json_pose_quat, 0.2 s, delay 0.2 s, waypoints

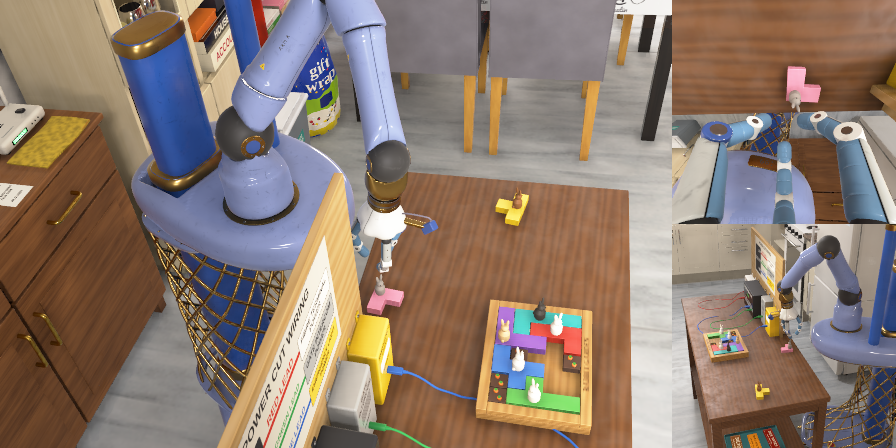R 329 38 111, -17 -1 -99, -17 -99 4, 35, tips 0 -25 147, 22 13 147, -22 13 146. Base. Camera 986 -719 1122, -52 52 -68, 77 63 -11
{"arm": {"position": [0.329, 0.038, 0.111], "rotation": [0.011, 0.993, -0.085, -0.085], "gripper": 0.035, "thumb": [0.000, -0.025, 0.147], "index": [0.022, 0.013, 0.147], "middle": [-0.022, 0.013, 0.146]}, "base": [0.000, 0.000, 0.000]}

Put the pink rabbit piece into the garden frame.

{"arm": {"position": [0.328, 0.039, 0.112], "middle": [-0.021, 0.012, 0.146]}, "base": [0.008, -0.016, 0.000]}
